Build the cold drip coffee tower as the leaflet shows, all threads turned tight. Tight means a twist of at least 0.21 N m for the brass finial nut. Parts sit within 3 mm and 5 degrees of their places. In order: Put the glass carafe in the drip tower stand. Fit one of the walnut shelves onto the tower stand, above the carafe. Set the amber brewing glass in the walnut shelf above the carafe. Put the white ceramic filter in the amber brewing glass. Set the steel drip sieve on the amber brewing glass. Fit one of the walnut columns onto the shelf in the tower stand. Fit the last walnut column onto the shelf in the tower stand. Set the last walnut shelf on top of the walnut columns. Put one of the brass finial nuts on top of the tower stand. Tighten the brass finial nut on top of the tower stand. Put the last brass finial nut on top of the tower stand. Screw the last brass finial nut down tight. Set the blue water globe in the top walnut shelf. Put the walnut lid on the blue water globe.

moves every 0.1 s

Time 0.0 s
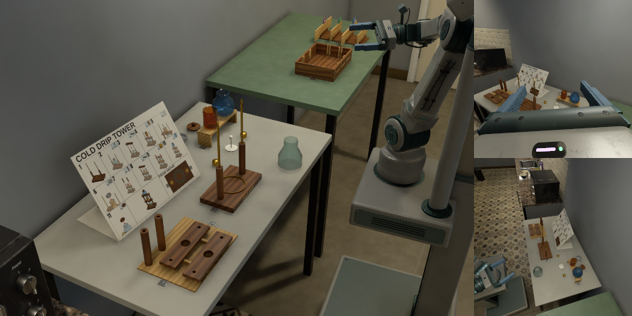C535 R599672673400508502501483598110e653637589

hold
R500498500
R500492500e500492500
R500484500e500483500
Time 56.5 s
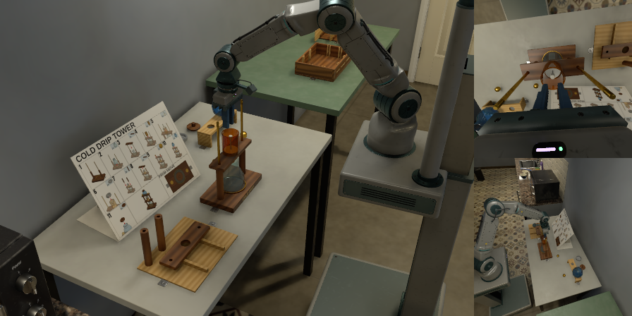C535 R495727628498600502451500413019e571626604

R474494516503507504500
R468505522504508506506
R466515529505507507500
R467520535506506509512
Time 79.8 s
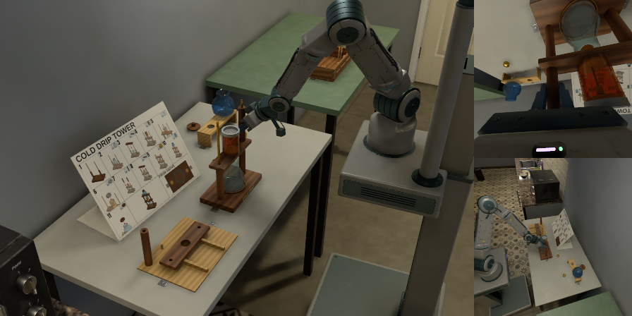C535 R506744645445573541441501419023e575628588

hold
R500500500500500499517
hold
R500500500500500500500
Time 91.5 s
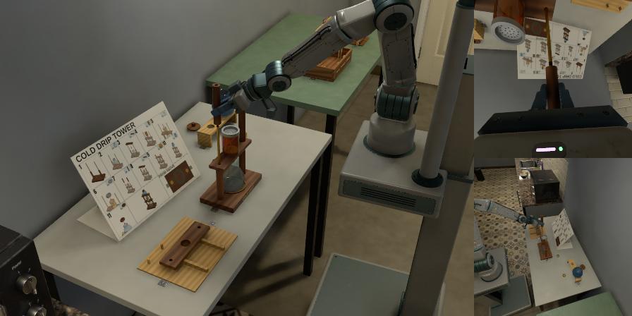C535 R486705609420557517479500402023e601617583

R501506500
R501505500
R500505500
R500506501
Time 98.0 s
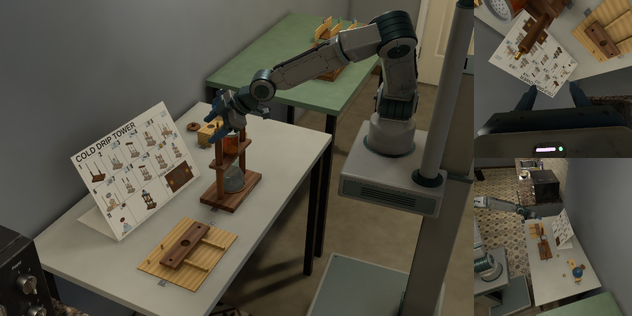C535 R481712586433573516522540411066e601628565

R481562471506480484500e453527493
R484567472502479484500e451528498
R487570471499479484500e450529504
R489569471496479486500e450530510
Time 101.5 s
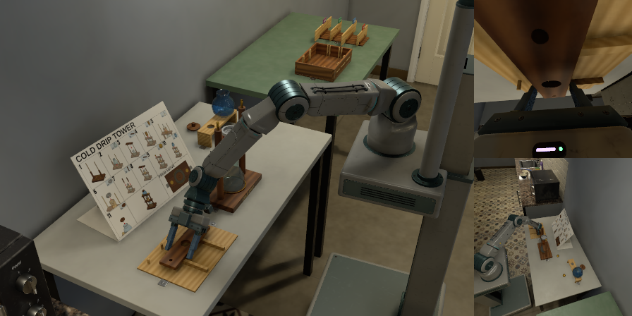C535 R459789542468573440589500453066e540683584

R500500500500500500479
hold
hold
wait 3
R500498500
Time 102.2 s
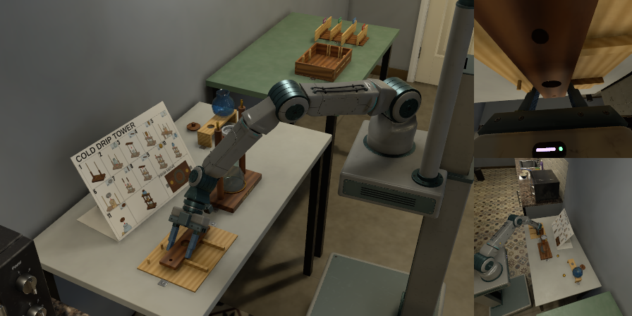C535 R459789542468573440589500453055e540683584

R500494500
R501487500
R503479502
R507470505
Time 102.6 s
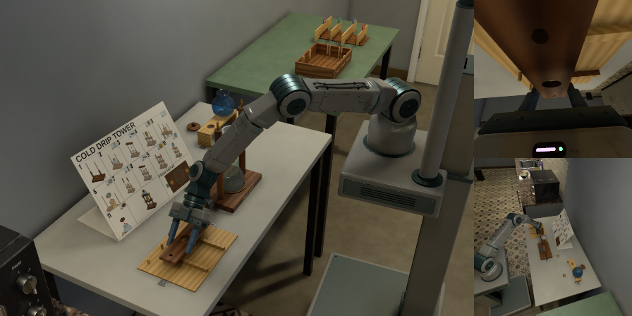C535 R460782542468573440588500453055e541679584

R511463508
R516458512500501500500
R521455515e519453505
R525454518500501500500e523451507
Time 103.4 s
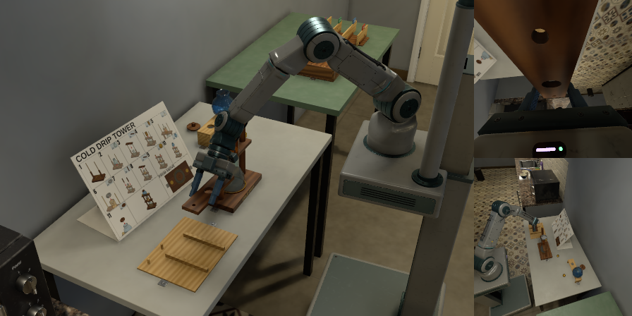C535 R479746556465572440587501450055e559641591

R528455521500502500500
R528455521
R526456522499500500500
R520457526499498500500
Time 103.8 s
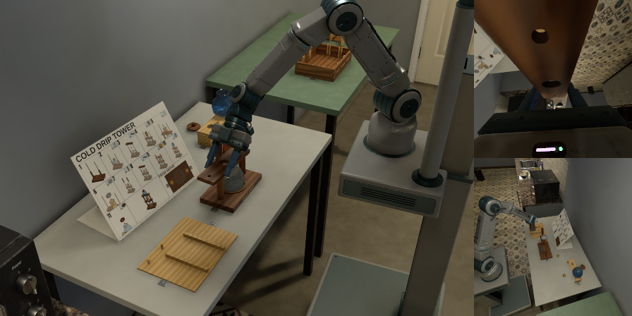C535 R490727565463571440586501448055e574625599

R515459530499496500500
R508461535500494499500e520485515
R503464539500493499500
R499471543500493500500
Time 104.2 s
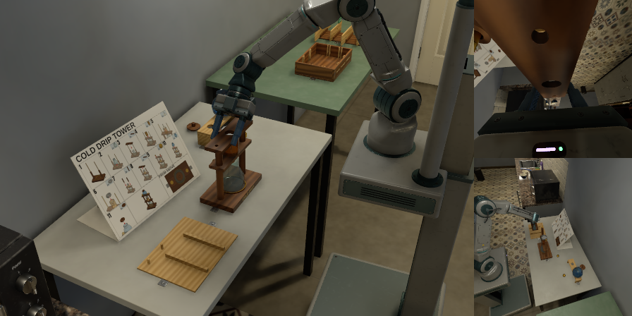C535 R493711580469571437590500456055e583618606

R498478548500495500500
R498487551
R498495552501500499500
R499503551502502499500
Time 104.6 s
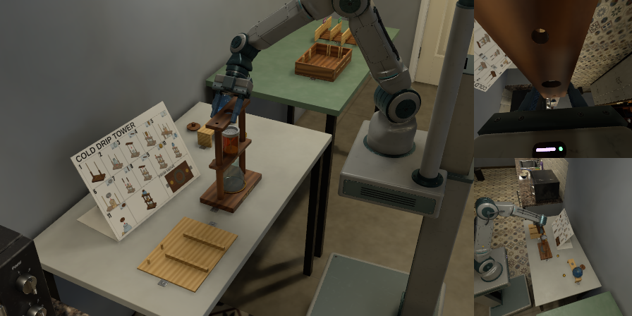C535 R493707601471572437591500458055e582618613

R499506547502504500500e492504510
R500507538501504500500e492504507
R500507527
R500506516501502500500
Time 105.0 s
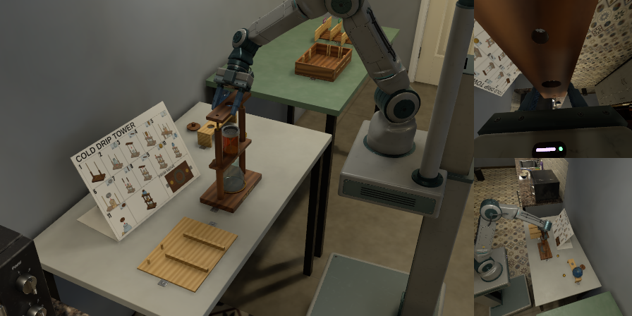C535 R493710616469573439589500454055e578620617

R500504509
R501503503
R500503501
R500503500
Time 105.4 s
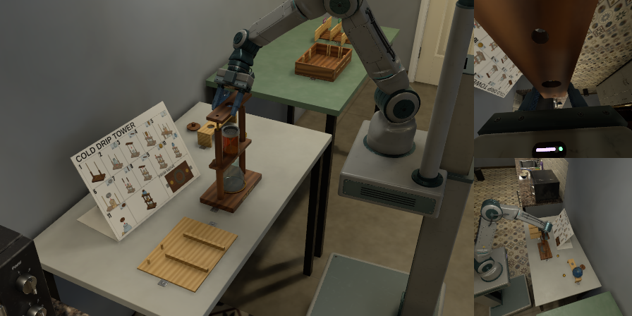C535 R493711617468573440588500453055e578620618

hold
R500501500
hold
R500500500
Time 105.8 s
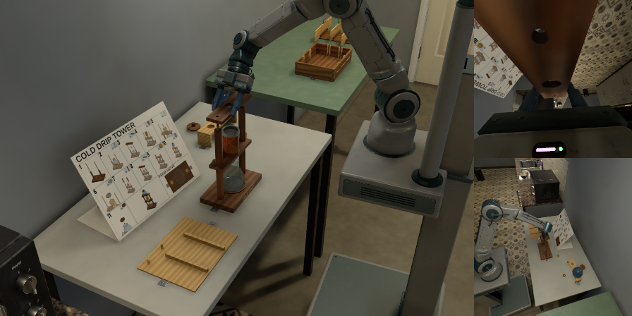C535 R493711617468573440588500453055e577620618

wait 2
R500501500
R500503500
R501505501
R501505501
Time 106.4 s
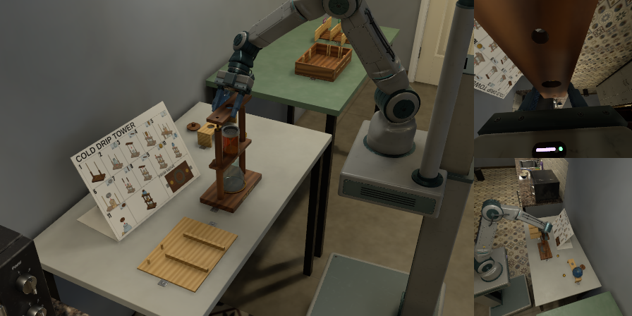C535 R493713617468573440589500453055e577620618

R500505500
R500505500
R500506500
R500506500
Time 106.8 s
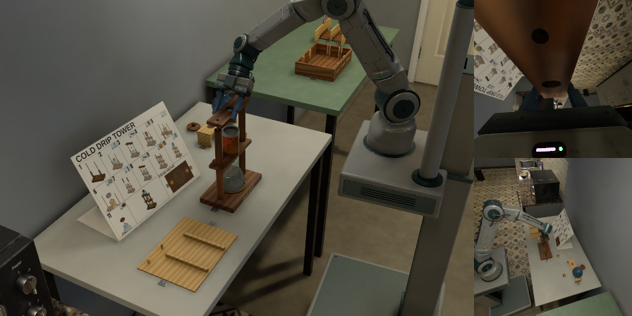C535 R493715617468573440588500453055e576621618

R500506500
R500506500
R500506500
R500505500
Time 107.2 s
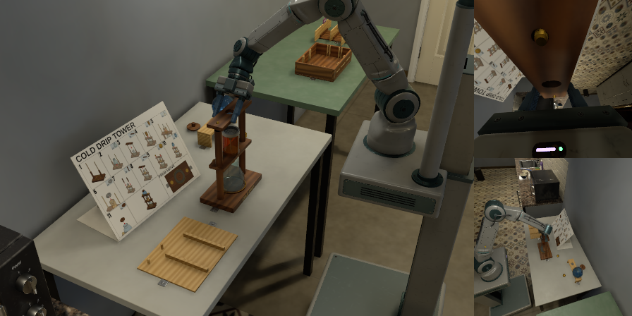C535 R493718617468573440588500453055e574622618

R501505500
R501505500
R500506500
R500505500500500499500
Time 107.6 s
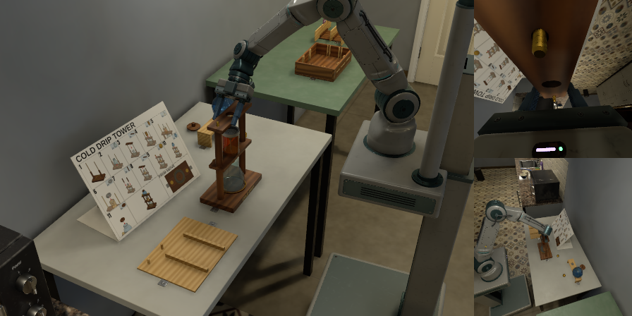C535 R493720617468573440588500453055e573623618

hold
R500500500500500500500
hold
hold
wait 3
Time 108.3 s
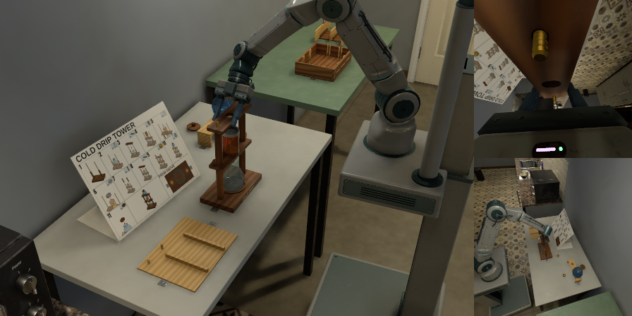C535 R493720617468573440589500453055e573623618

R500500501500500500517
hold
hold
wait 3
R501498501
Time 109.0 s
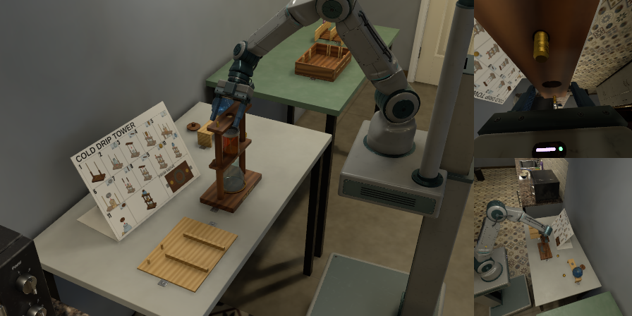C535 R493720617468573440588500453072e573623618

R502496503
R504491507
R506486512
R508480518500502499500
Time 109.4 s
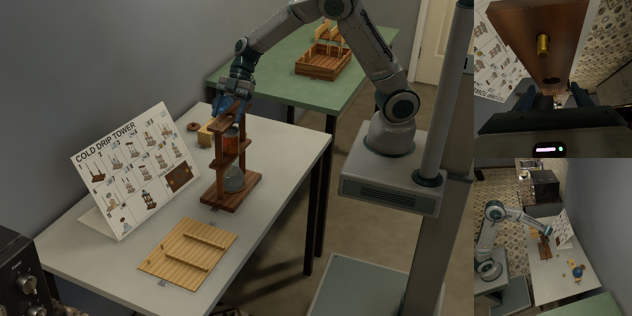C535 R495717620468573440588500453072e575622619

R510477524501504499500
R510474530503509497500
R509473535505515496500
R508475540507521494500
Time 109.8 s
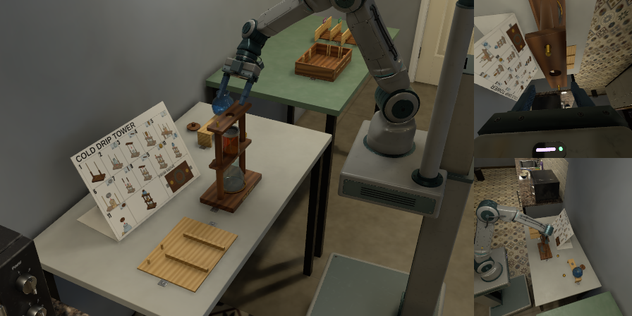C535 R499706632464577447582499442072e584617621

R507480543508525492497
R506491545508528490500e514494493
R505503545507530489496
R504517543505531488500
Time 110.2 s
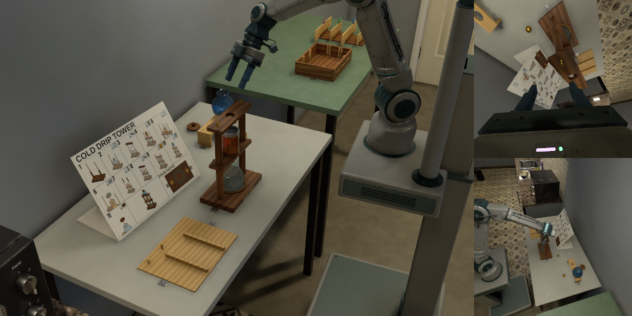C535 R502702650458586472553497415065e590614619

R504528543503531488495
R505537542502531488500
R505541541502530487495e462521492
R506542540502530487500e456526492
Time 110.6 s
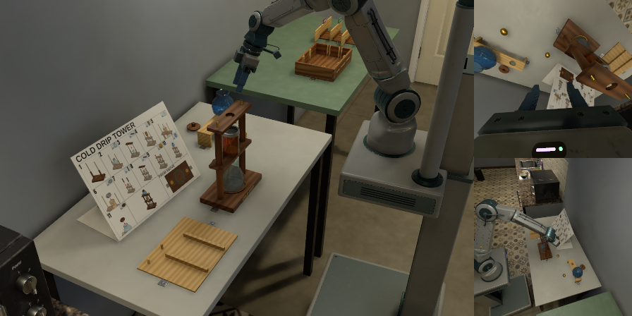C535 R504716668467594492510495401055e579619617

R505543540502530488497e455531495
R505543539502528489500e456535501
R506543539501524489500e457539506
R505544536500518491500e460539514
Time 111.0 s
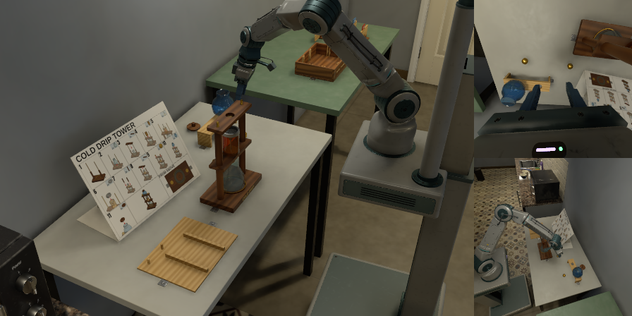C535 R506734684482598504470499405052e560634617

R504546535499512492500e465539521
R504546534499507494500e471539527
R503547533498504495497e475539531
R502546532498503495497e479540533
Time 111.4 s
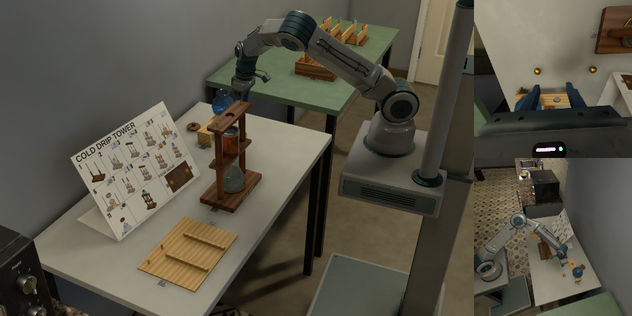C535 R508753699493600504458500409049e547651628

R502545532498502495500e482541533
R502541528499502496500e487537529
R502536523499501497500e491533525
R502528516499501498500e494526518
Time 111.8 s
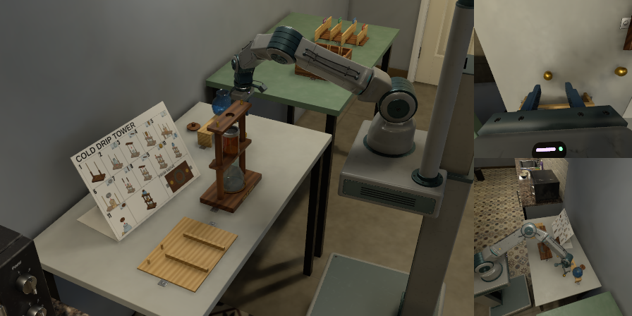C535 R509771710500600501455501411049e541667641

R501520511
R500512505
R500507502
hold
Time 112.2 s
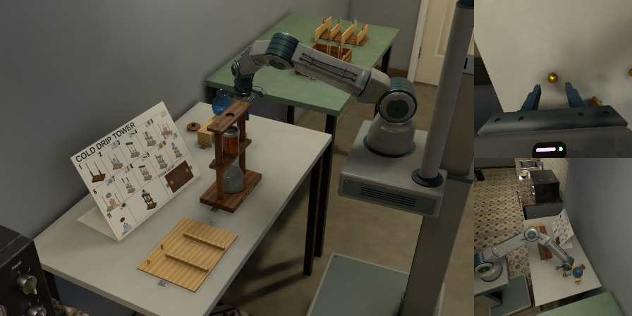C535 R509777713501600500455501411049e540672644

R500501500
hold
hold
hold
R500502500
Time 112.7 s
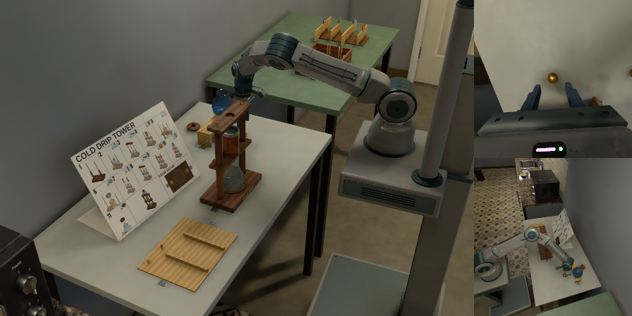C535 R509778713500600501455501411049e540672644

R500505500
R500512500
R500518500
R500523500
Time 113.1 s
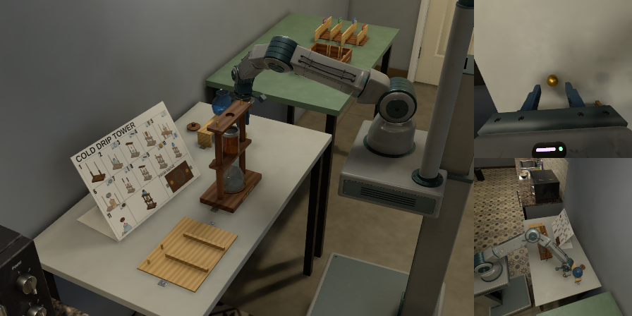C535 R509784713500600501455501411049e539675646

R501524501
R501521500
R500517500
R500511500500500500500e498509499
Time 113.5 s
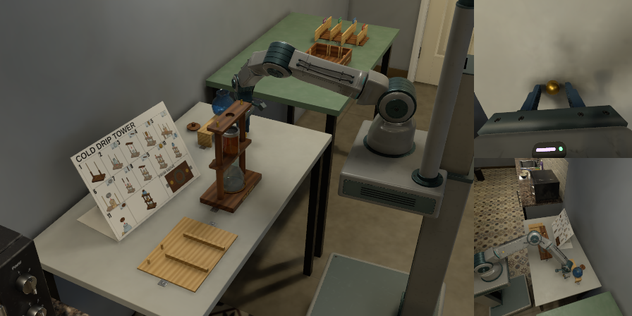C535 R509792713500600501455501411049e538680648

R500506500
hold
R500500500
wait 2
R500499500500500500473
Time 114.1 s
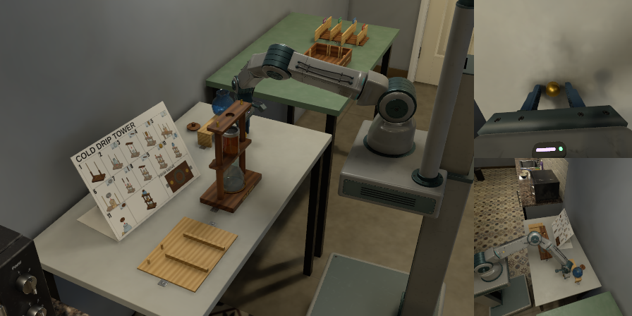C535 R510793713501600500455501411049e538682648

hold
R500500500
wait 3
R500498500
R500495500
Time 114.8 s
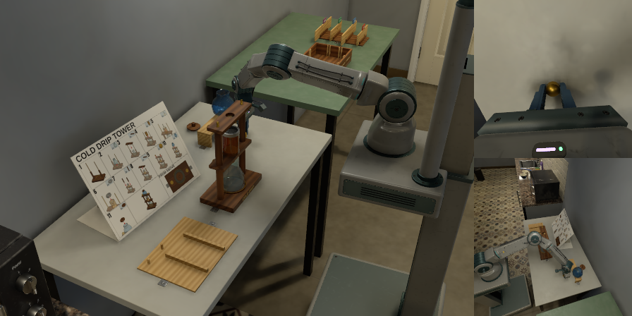C535 R510793713501600500455501411027e538682648

R502488499
R505482497500499501500
R511476492501496502500
R515474487501493503500
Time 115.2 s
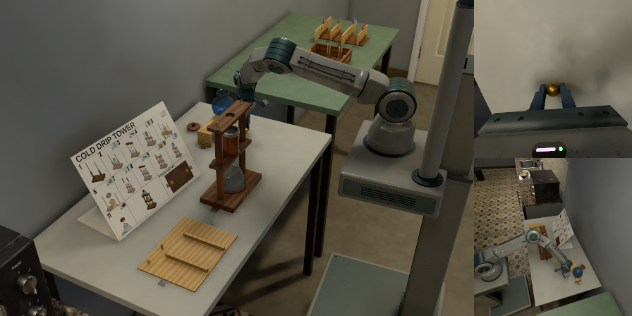C535 R512786712499600501457500410027e539674645

R517471481501487504500
R515468477501481504500e515456484
R508464473501475503500
R500460470501470501500
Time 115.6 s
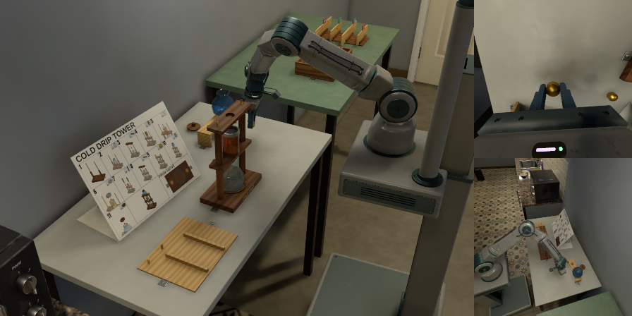C535 R517773703493600502481500402027e546656639

R493456469500465500500
R490453469499463500500
R488452470499463500500e521469482
R488453469500463500500
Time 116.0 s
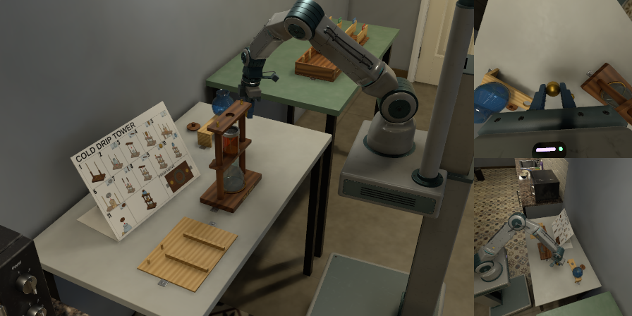C535 R513753690493600497533500406027e555641632

R487453469500463500500
R488452469500462500500
R488452469499462500500
R488453469499463500500e520481489
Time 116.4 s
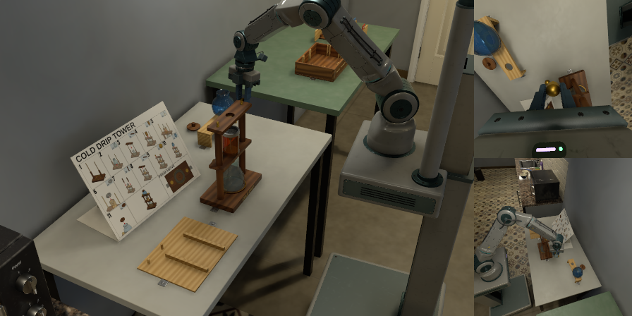C535 R508733677495600494578500437027e565630626

R488454469500463500500e518484489
R490455469500463500500e518486490
R493460467501464500500
R497467465502465500500
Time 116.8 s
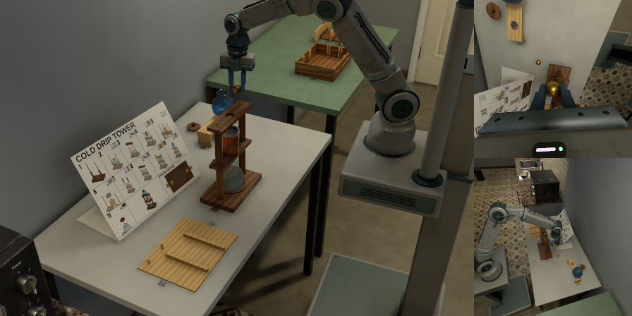C535 R504715664499600493599500485027e572624622

R502477462503468500500
R507487463504472500500
R510496469504478501500
R509501476503484501500
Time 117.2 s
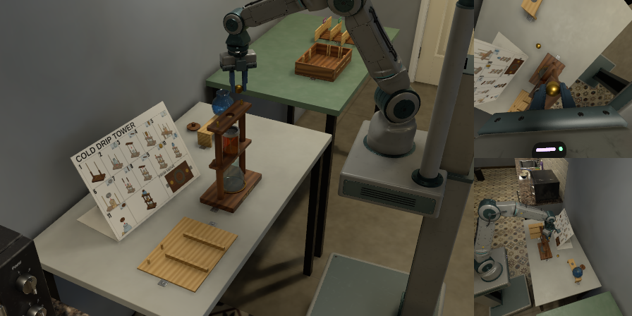C535 R506709649501600498596500527027e581618617

R506503485502490500500
R503503492501495500500
R501503497
R501503500
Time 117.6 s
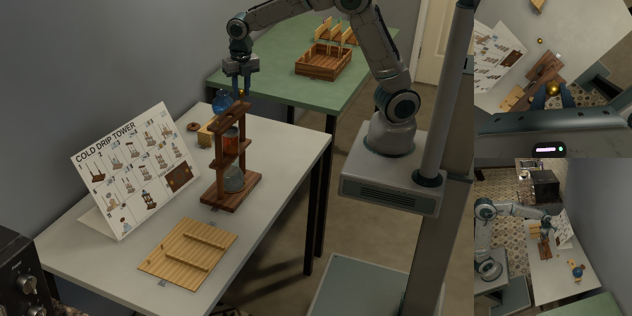C535 R507710644500600500593500536027e584617616

R500503500
R500502500
hold
hold
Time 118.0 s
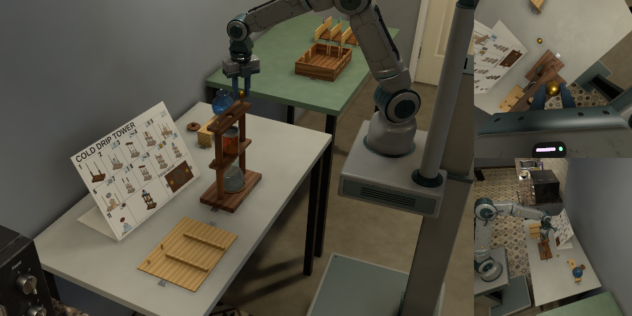C535 R507711644500600500593500536027e583617616

hold
R500501500
R500503500
R500505500
R500505501
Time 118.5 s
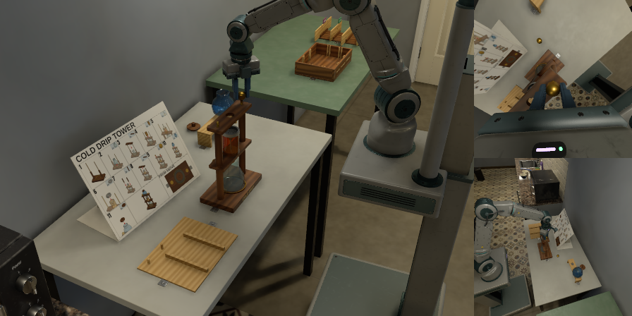C535 R507712644500600500593500536027e583617616

R500505501
R500506500
R500500500
hold
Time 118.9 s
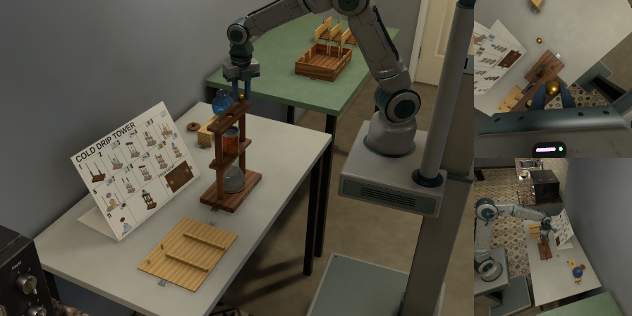C535 R507714644501600500593499536027e582618616

hold
hold
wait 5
R501500500
R501501500
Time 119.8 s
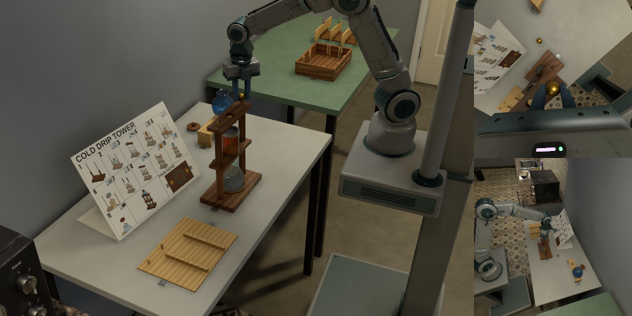C535 R507713644500600500593500536027e582617616

R500503500
R500505500
R500506500
R500506500
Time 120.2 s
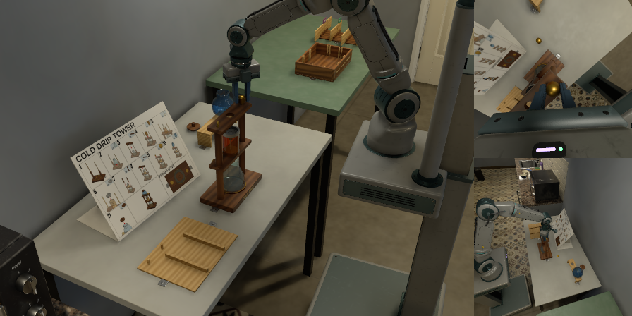C535 R507715644500600500593500536027e582618616

R500505500
R500505500
R500500500
hold
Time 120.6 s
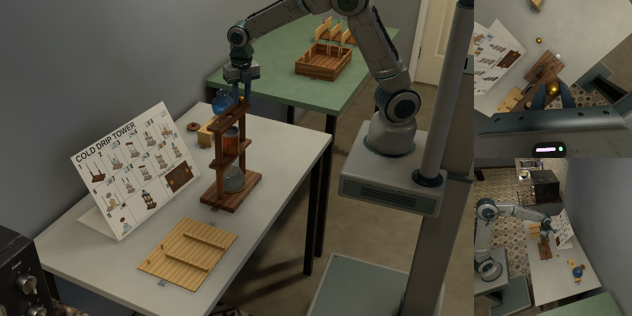C535 R507716644500600500593500536027e581618616

hold
hold
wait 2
R500500500500524500500
R500500500500549500500
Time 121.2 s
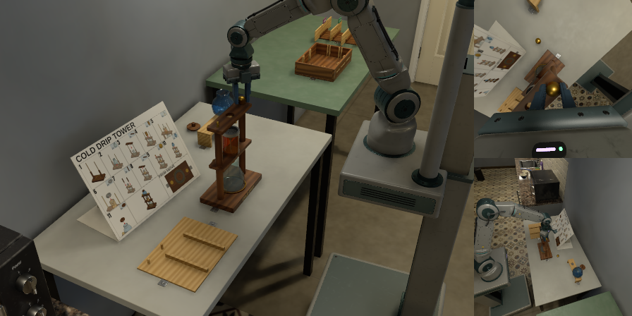C535 R507716644500600500597500524027e581618615

R500500500500560500500e495503486
R500500500500560500500
R500500500500561500500
R500500500500561500500e495506484
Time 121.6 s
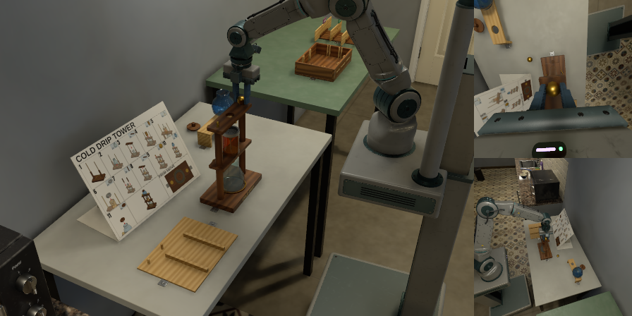C535 R507716644500600501581500441027e580619610

R500500500500561500500
R500500500500561500500
R500500500500561500500e493507482
R500500500500561500500
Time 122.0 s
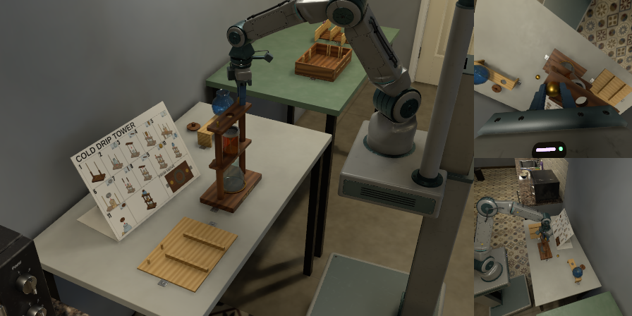C535 R507716644500600501506501400027e577622603

R500500500500561500500e492510479
R500500500500561500500
R500500500500561500500
R500500500500560500500e490515478
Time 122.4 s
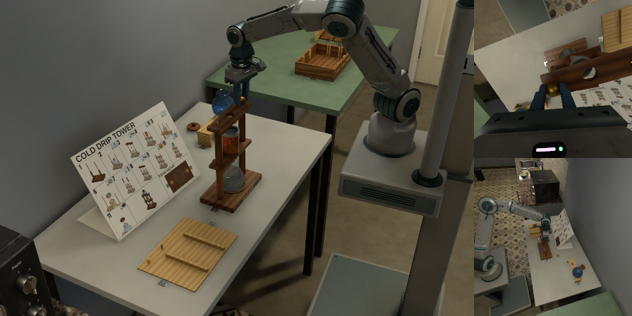C535 R507716644500600501426501432027e574626595

R500500500500560500500
R500500500500561500500
R500500500500561500500e488520478
R500500500500561500500
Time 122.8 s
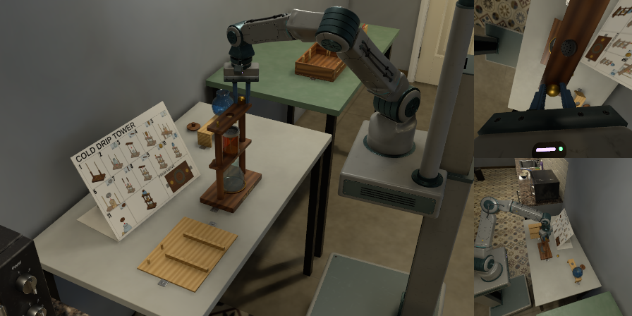C535 R508716644500600501401500513027e569634585

R500500500501561500500
R500500500500561500500e488523481
R500500500500561500500
R500500500500558500500
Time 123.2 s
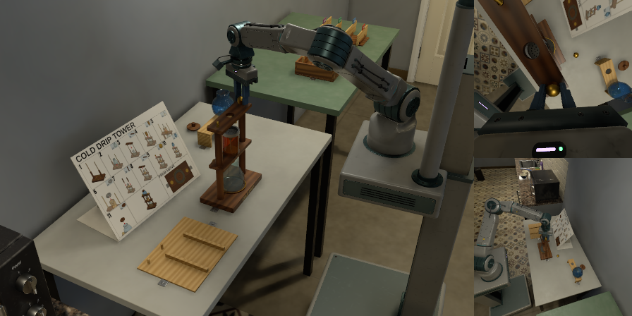C535 R508716644501600501447500585027e564643578

R500500500500542500500
R500500500500524500510
R500500500500510500500e497507496
hold
